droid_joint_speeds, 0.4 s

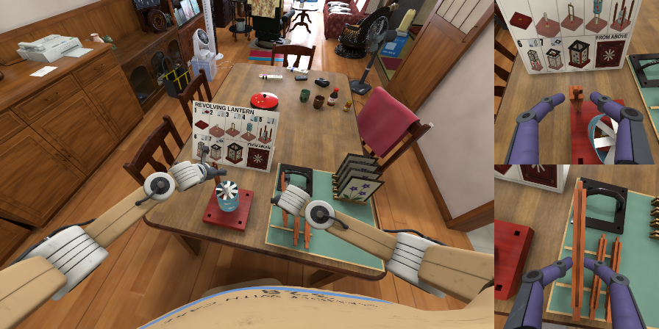R joints 17 20 -52 91 5 -76 150, 414 -210 841, 44 -16 -88, -22 -97 6, 11, tips 0 -12 145, 0 16 146. L joints 38 6 -54 66 -15 -44 139, 558 43 915, 63 -28 -72, -40 -92 0, 39, tips 0 29 146, 0 -26 146. Torso joints 642. Base. Head -9 51. Camera 90 -13 1505, 62 -10 -78, -16 -99 0

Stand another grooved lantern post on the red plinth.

[0.94, 0.13, -1.56, 0.03, 0.99, 0.17, -0.11, 1.00, 0.000, 0.000, 0.000, 0.000, 0.000, 0.000, -0.06, 0.14, -0.13, 0.67, 0.33, -0.59, 0.19, 0.65, 0.000, -0.004, -0.002, 0.000, 0.000, 0.000, -0.001, 0.000, 0.000, 0.000, 0.00, 0.00]
